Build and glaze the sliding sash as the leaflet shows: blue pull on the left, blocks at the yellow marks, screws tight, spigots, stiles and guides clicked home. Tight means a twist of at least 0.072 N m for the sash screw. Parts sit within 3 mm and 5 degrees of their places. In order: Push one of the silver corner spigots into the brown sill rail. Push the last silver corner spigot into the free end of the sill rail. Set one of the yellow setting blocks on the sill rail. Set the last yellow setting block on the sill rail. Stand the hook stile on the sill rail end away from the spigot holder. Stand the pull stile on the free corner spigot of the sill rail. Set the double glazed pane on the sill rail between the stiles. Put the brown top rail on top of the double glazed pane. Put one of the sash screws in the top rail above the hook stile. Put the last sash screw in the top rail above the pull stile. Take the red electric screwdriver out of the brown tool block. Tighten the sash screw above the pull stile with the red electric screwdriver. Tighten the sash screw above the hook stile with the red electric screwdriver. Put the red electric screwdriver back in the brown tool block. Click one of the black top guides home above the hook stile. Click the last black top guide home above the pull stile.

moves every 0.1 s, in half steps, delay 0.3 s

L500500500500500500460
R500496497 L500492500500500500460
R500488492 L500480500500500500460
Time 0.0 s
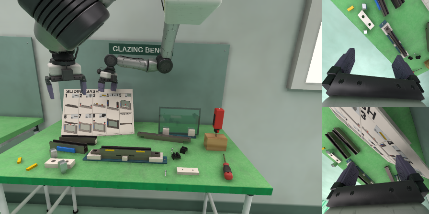C516 R421548503487599495543510590094e506503526 L417534400496599513580495560094e462481325

R499476482 L500456500
R499462470 L500430500500500500460
R501454463501498504500 L499414499500500500463
R505452462501494510500 L499410499
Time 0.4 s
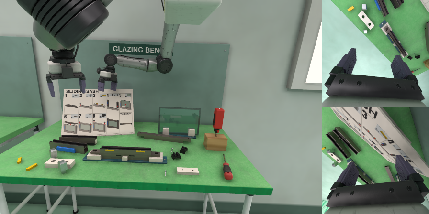C516 R421546502487599495543510590094e506503526 L417531400496599513580495560083e462480325

R509458463501488518500e520504497 L500426500
R515462463502482525500e534502501 L501448501
R518466464504480530500 L501474501
R519464465504480533500 L500490500
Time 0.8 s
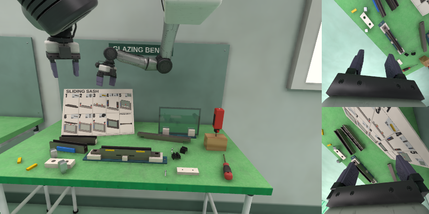C516 R422537495482598496540511591094e505504525 L417514400495599514580496560050e458475322

R516464465502480534500
R518464464502480534500
R518464464504480533500
R519462465504478533500e541496508
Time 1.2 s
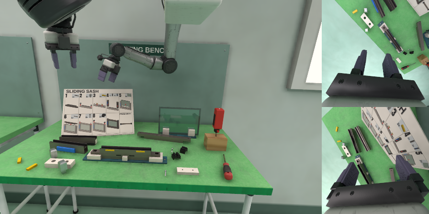C516 R425529488462592494524516596094e513504526 L417509400495599514580495560042e456473322

R519462462502478534500
R519464462502480534500
R519462462504480533500
R520462464504480533500
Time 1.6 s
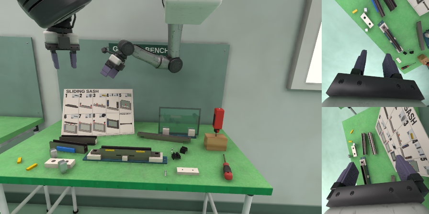C516 R429521480442581488505517598094e521503529 L417509400496599514580495560042e456473322

R520462464502478534500
R520462464501478533500e535492505
R519460462504480533500e533492499
R520462461504480533500e530492499
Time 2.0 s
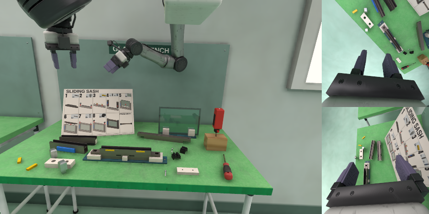C516 R433514472427566481487514598094e528501531 L417509400496599514580495560042e456473322

R522462462504480533500
R520464466502480531500
R516470471501484524500
R512480480501488518500
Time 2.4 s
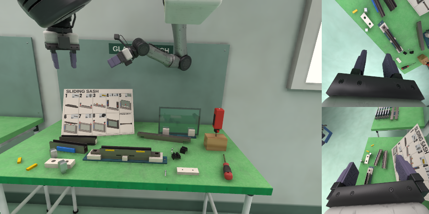C516 R437506465417548470470507595094e535499531 L417509400496599514580495560042e456473322

R507490487
hold
R500498500499500501500
hold
